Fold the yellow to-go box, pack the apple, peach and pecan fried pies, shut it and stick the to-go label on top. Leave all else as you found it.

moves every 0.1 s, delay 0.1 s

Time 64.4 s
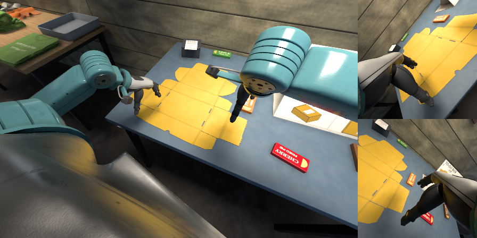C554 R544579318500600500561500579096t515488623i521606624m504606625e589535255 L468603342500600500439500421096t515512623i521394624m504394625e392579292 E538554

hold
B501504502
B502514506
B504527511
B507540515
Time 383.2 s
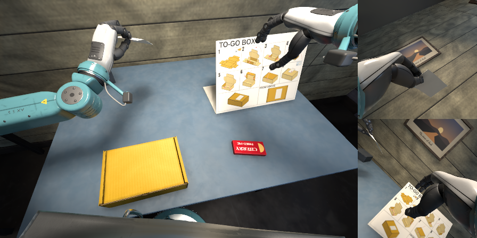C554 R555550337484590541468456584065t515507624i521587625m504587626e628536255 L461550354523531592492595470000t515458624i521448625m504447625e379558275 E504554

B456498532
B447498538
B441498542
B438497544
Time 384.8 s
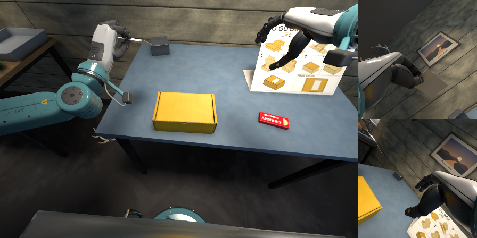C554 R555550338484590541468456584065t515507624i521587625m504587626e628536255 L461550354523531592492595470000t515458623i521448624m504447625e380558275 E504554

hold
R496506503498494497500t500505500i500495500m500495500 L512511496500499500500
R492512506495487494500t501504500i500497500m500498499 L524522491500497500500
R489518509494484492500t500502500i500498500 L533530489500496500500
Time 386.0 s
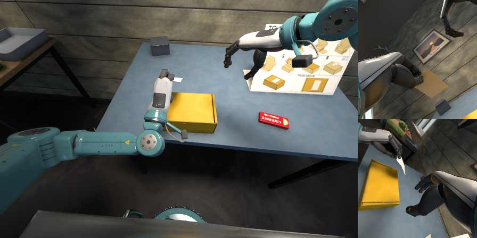C554 R543569345494598517423484562056t515512624i521582625m504582625e616539274 L493580343512531594496595470000t515458623i521448624m504447625e413586285 E504554

R484524510495485492500 L532530489499497500500e539519493
R484523510495485492500 L527524490499497500500e533514493
R483523509494485492500 L520519492499497500500
R483523508494485492500 L511516496
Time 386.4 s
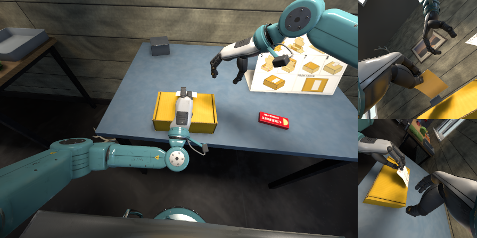C554 R537579349503600509410499543056t515512624i521582625m504582625e606541284 L506592338507531595498595469000t515458623i521448624m504447625e429594283 E504554

R482523508495485492500 L504516499
R481523507495485492500 L500516497498500500500
R481522506495485492500 L499516495496500500500
R482520504495487493500 L499516494494500501500
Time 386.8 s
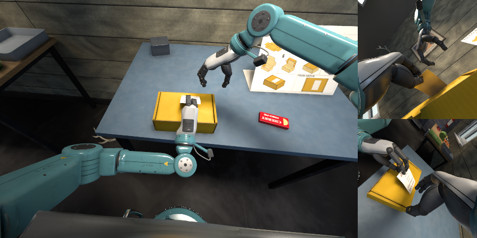C554 R530589352513599502403512521056t515512624i521582625m504582625e591543293 L509599337506532595498595468000t515458623i521448624m504447625e434597280 E504554

R482519503496490495500 L499516494493500501500
R484517502 L500513496493500500500
R486514502 L500511497494500500500
R488511501 L500506498496500500500
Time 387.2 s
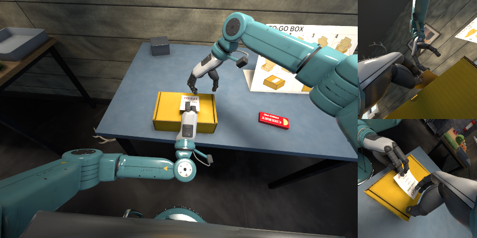C554 R522597353520598498402520506056t515512624i521582625m504582625e577546298 L509606334505541591498591459000t515458623i521448624m504447625e433599277 E504554

R491511501
R494514500
R498517500
R500516500
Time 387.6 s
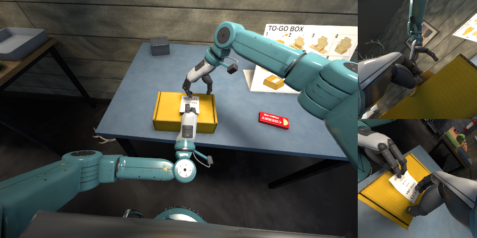C554 R518603354520598499402520506056t515512624i521582625m504582625e573548299 L509608334505544590498590456000t515459623i521448624m504447625e433600277 E504554

R500512500e499503500
R500507500
R501504500500499499500
R501504500
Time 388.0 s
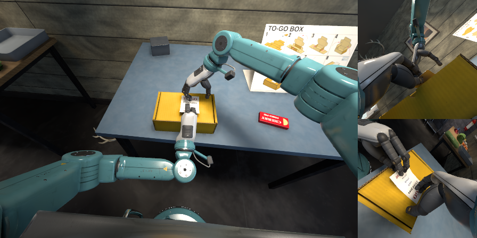C554 R518607354520598499402520506055t515511624i521581625m504582625e573550299 L509608334505544590498590456000t515459623i521448624m504447625e433600277 E504554

R501504500500500499500m501501500
hold
hold
L500498500
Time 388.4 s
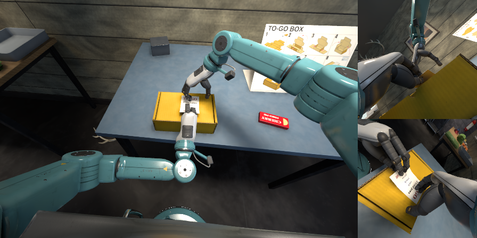C554 R518607354520598499402520506055t515511624i521581625m504582625e573550299 L509608334505544590498590456000t515459623i521448624m504447625e433600277 E504554

Ri500502501m500501501 L500496500t500494498i500504499m500503499
Ri500503501 Lt500498499i500501499m500501499
Lt500501500i500499500m500499500
Ri500503500 Lt500501500
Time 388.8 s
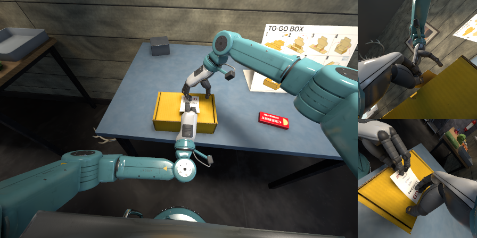C554 R518607354520598499402520506055t515511624i521581626m505582625e573550299 L509607334505544590498590456000t515459623i521447625m504447625e433599277 E504554

Lt500502500i500498500m500498500
Ri500504500 Lt500502500i500497500m500497500
Ri500504500 Lt500506500i500494500m500493500
Lt500507501i500494501
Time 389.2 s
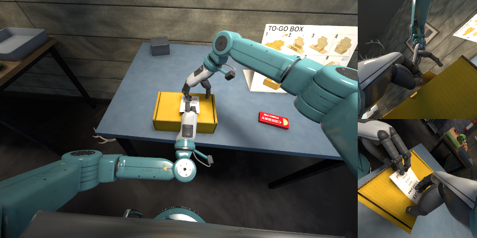C554 R518607354520598499402520506055t515511624i521581626m505582625e573550299 L509607334505544590498590456001t515462624i521445624m504445625e433599277 E504554

Rm499502500 Lt500507501i500495501
Lt500506500m500498501
Ri500505499
Li500499500
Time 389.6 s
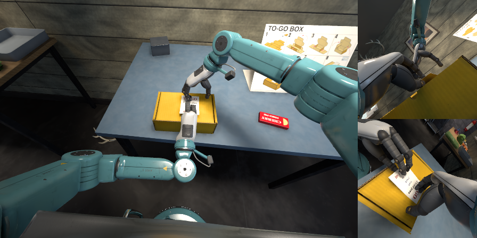C554 R518607354520598499402520506056t515511624i521582626m504582625e573550299 L509607334505544590498590456015t515469625i521439625m504439625e433599277 E504554

hold
Ri500503500m500501501
Lt500502501
L500501499
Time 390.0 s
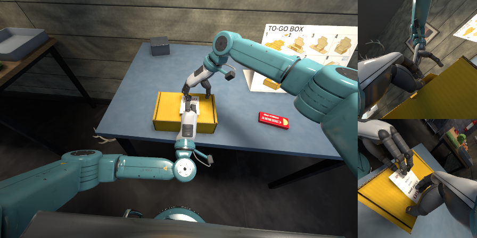C554 R518607354520598499402520505057t515511624i521584625m504583625e573550299 L509607334505544590498590456016t515469624i521438625m504438625e433599277 E504554

Ri500501501 L500501496e499499502
L500500493
L500499490
L500499488t500501500
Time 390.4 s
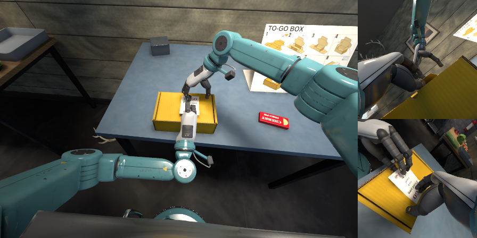C554 R518607354519598499402520505056t515511624i522583625m504582625e573550298 L509607333505544590498590456016t515470625i521438625m504438625e433599278 E504554

Ri499501500 L500499487
L500498485
L499495480t500499500
R502503500 L496493479
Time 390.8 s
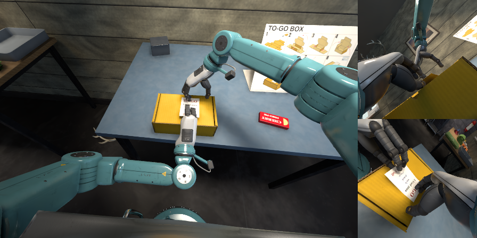C554 R518607354519598499402519505056t515511624i522583625m504582625e573550298 L509606329505544590498590456017t515470625i521438625m504438625e432600276 E504554

R501496500i499500500m500502501 L481493489t500498500e482498499
R501490498 L465493498e465492502
R499488485i500499500m500500501 L452491503e453487500
R498493471m500499499 L448489504e448483497
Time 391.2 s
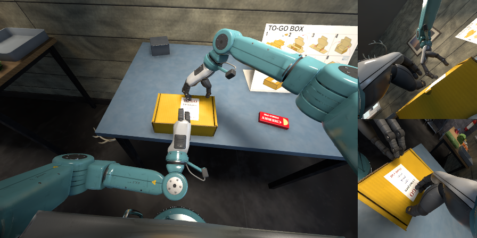C554 R518605353520598499402520506057t515511624i521584625m504584626e574549298 L501603323505544590498590456015t516469625i521438625m504438625e424600275 E504554

R499501476m500498499 L447487507e447479496
R500507489i500499500 L448484511e449474496
R500511498 L452479516e453470497
R500512500 L456475520e458467497
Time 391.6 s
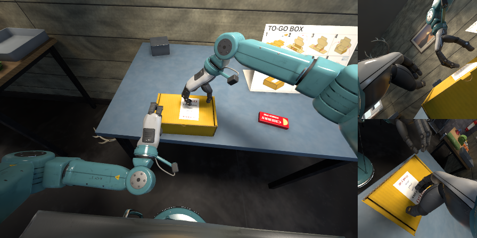C554 R518605345521598499402521506056t515511624i521583625m504583625e581549297 L478598326506544589498590456015t516468625i521438625m504438625e402591273 E504554

R500508500 L462474522e464467496
R500502500 L468475522e471469496
R501495500 L475479519
R501488497m500501500 L481484514
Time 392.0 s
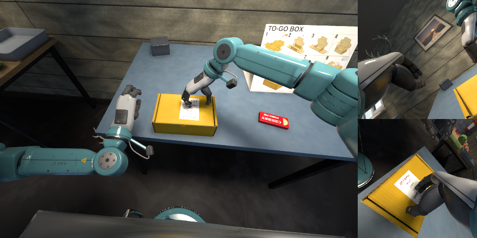C554 R518608345520598499402520506055t515511624i521582625m504582625e581551296 L462587335505544590498590456015t516468625i521438625m504438625e387577272 E504554

R499488482 L490491507
R497494468 L497497502
R499501473
R500506488 L500500501
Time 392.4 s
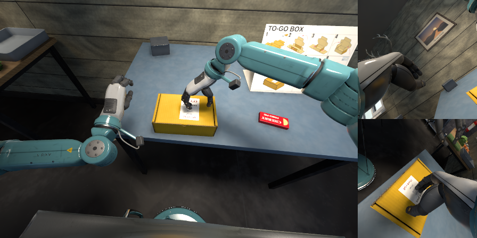C554 R517604338521598499402521506056t515511624i521582625m504582625e586549295 L457583338505544590498590456015t516468625i521438625m504438625e382572270 E504554

R499511497
R499512500e499502500
R500508500
R501501500
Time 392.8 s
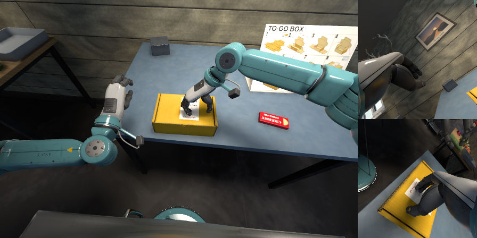C554 R517607334521598499402521506056t515511624i521582625m504583625e588550294 L457582338505544590498590456015t516468625i521438625m504438625e382572270 E504554

R501494500
R501484500
R506472499
R512464496
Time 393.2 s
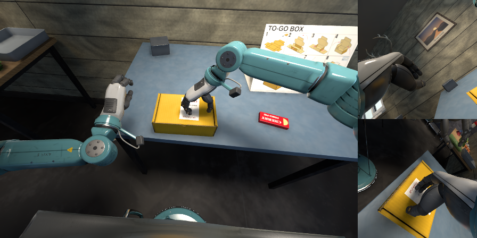C554 R517605334521598499402521506056t515511624i521582625m504582625e588549294 L457582338505544590498590456015t516468625i521438625m504438625e382572270 E504554

R522462491
R531464486
R538469482e534484480
R541474480e534486477
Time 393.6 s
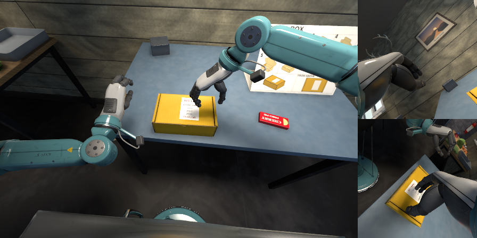C554 R526589331521598499402521506056t515511624i521582625m504582625e597542290 L457582338505544590498590456015t516468625i521438625m504438625e382572270 E504554

R540478481e533490475
R537481482
R530486485
R522489489
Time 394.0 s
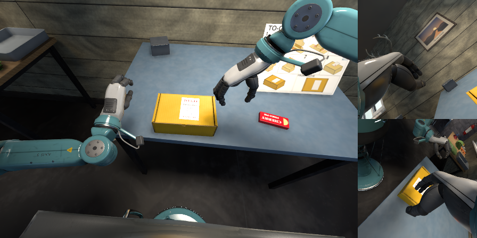C554 R543579323520598500402520506056t515511624i521582625m504582625e611537280 L457582338505544590498590456015t516468625i521438625m504438625e382572270 E504554

R511494494
hold
hold
hold
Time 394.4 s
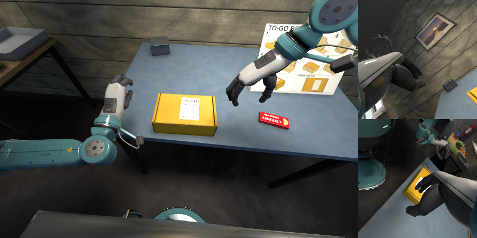C554 R549576320521598499402521506056t515511624i521582625m504582625e615536276 L457582338505544590498590456015t516468625i521438625m504438625e382572270 E504554

R501500500
hold
hold
L500500501
hold
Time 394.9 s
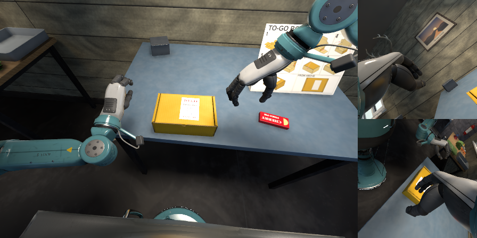C554 R549576320521598499402521506056t515511624i521582625m504582625e615536276 L457582338505544590498590456015t516468625i521438625m504438625e382572270 E504554

hold
hold
Rt500494500i500506500m500506500 Lt500505500i500495500m500495500
Rt500491500i500509500m500508500 Lt500511500i500489500m500489500
Lt500516500i500484501m500484500
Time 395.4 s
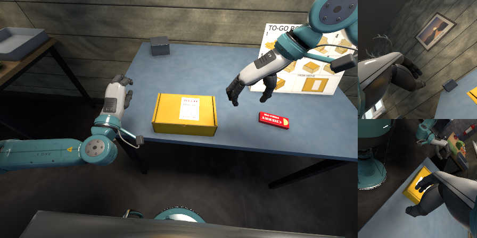C554 R549576320521598499402521506061t515509625i521585626m504585625e615536276 L457582338505544590498590456019t515471625i521436625m504436625e382572270 E504554

Lt500518500i500482500m500483500
Lt500518500i500482500m500482500
Lt500514500i500487500m500487500
hold
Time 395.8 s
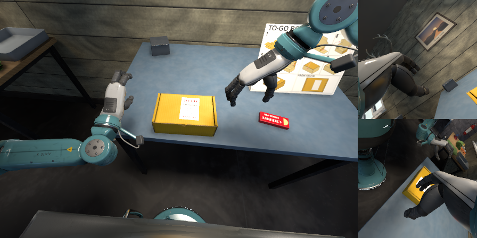C554 R549576320521598499402521506073t515503624i521591625m504590625e615536276 L457582338505544590498590456062t515491625i521414626m504415626e382572270 E504554

Li500497500
hold
Lm500499500
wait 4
R500499501
hold
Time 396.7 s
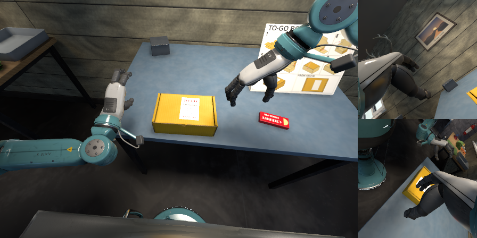C554 R549576320521598499402521506073t515503624i521591625m504590625e615536276 L457582338505544590498590456073t515497625i521409626m504409626e382572270 E504554

hold
hold
hold
hold
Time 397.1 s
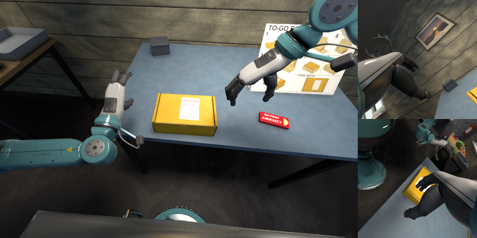C554 R549576320521598499402521506073t515503624i521591625m504590625e615536276 L457582338505544590498590456073t515497625i521409626m504409626e382572270 E504554

hold
hold
hold
hold
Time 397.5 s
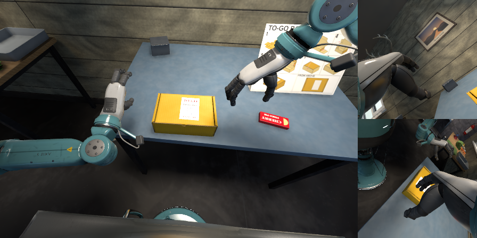C554 R549576320521598499402521506073t515503624i521591625m504590625e615536276 L457582338505544590498590456073t515497625i521409626m504409626e382572270 E504554

done
